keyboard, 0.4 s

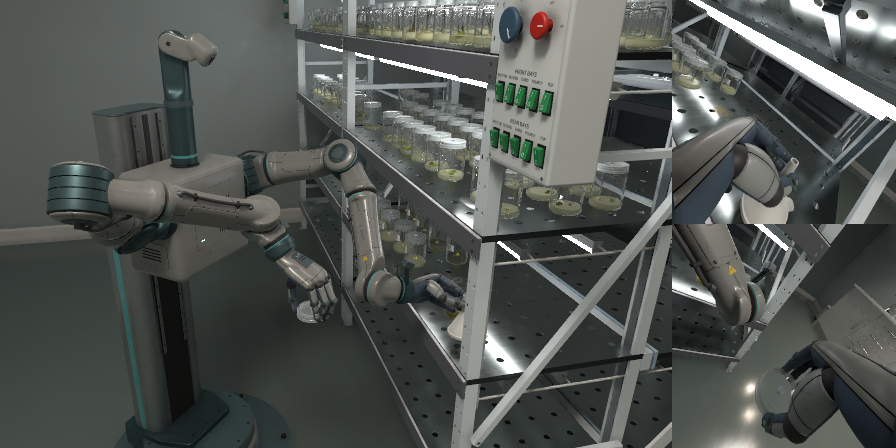R -50 565 972, -1 100 0, 94 0 -35, 56, tips 15 12 123, 21 85 123, 3 82 124, -12 73 119, -27 76 107. L 300 618 1105, 88 34 -34, -36 0 -93, 12, tips 15 -32 122, 21 -59 122, 4 -59 123, -12 -54 120, -28 -55 107. Camera 729, 0 36 93, 100 0 0

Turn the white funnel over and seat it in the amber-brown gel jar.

R> x15 ring 0 3 1 L> a54 r17 w13 k11 q3 j7 x12
